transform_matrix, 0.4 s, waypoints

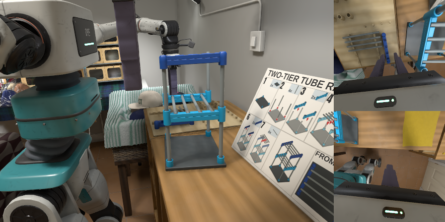R 299 -365 341, 0 -1 -100, 0 -100 1, 0. L 402 236 164, 1 0 -100, 11 -99 0, 34. Base. Camera 333 -706 406, 4 95 -32, 100 -6 -6
right matrix: 1.000 0.004 0.000 0.299 0.004 -1.000 -0.006 -0.365 0.000 0.006 -1.000 0.341; gripper: 0.000
left matrix: 0.994 0.105 0.010 0.402 0.105 -0.994 -0.001 0.236 0.010 0.002 -1.000 0.164; gripper: 0.034
base: 0.000 0.000 0.000

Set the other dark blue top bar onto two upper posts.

right matrix: 1.000 0.004 0.000 0.299 0.004 -1.000 -0.007 -0.366 0.000 0.007 -1.000 0.341
left matrix: 0.994 0.110 0.001 0.400 0.110 -0.994 0.006 0.254 0.002 -0.005 -1.000 0.060
